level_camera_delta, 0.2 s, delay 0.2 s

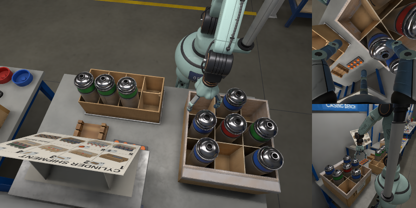R 196 728 406, -1 100 1, 13 1 -99, 114, tips 0 -65 147, 56 32 147, -56 32 147. Base. Camera 1083, 0 88 47, 100 0 0

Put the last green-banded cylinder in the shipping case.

R613498459500499499501t500500500i500500500m500500500
